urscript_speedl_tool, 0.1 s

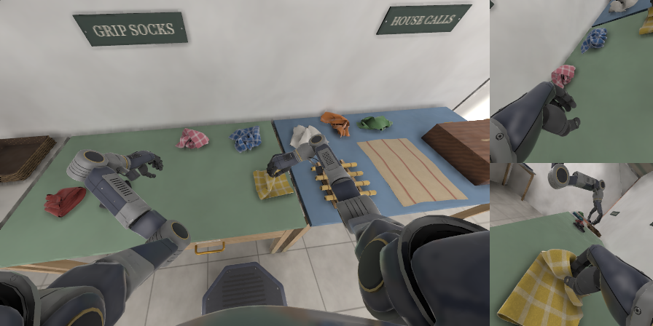R 130 634 416, -35 93 -7, -92 -36 -19, 0, tips 15 39 124, 18 55 125, 3 53 125, -13 48 122, -27 49 110. L -364 549 383, 3 100 8, -36 9 -93, 21, tips 15 -29 124, 21 -65 125, 4 -65 125, -13 -65 122, -27 -67 109. Base. Camera 1493, 0 79 61, 100 0 0

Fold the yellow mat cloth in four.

speedl(in_tool([-0.001, -0.081, 0.040, -0.20, 0.01, 0.00]), a=5) # right
rq_move(255) # right
set_thumb([0.000, 0.000, 0.000]) # right
set_index([0.000, 0.000, 0.000]) # right
set_middle([0.000, 0.000, 0.000]) # right
set_ring([0.000, 0.000, 0.000]) # right
set_little([0.000, 0.000, 0.000]) # right
speedl(in_tool([0.000, 0.000, 0.000, 0.00, 0.00, 0.00]), a=5) # left
rq_move(199) # left
set_thumb([0.000, 0.000, 0.000]) # left
set_index([0.000, 0.000, 0.000]) # left
set_middle([0.000, 0.000, 0.000]) # left
set_ring([0.000, 0.000, 0.000]) # left
set_little([0.000, 0.000, 0.000]) # left
set_base([0.000, 0.000, 0.00])
